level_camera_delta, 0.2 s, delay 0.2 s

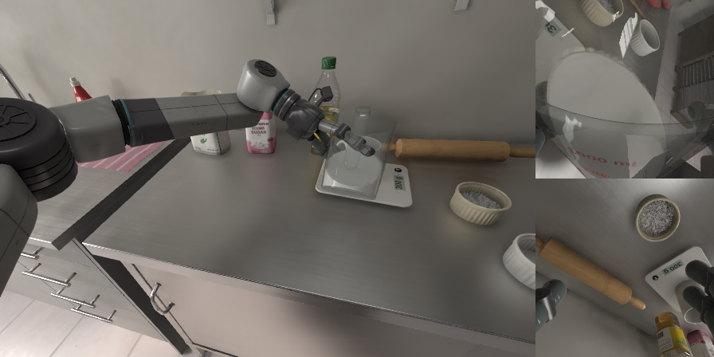R 497 134 373, -14 97 22, -85 0 -53, 97, tips 0 -58 145, 12 57 147, -12 57 147. L 146 247 384, 74 52 -43, 4 -67 -74, 105, tips 0 61 146, 12 -63 147, -12 -59 147. Camera 397, -5 60 80, 100 8 0

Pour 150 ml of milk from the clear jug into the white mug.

R500500500500500500501t500500500i500500500m500500500 L503493505488500505485t500463499i500532501m500530500
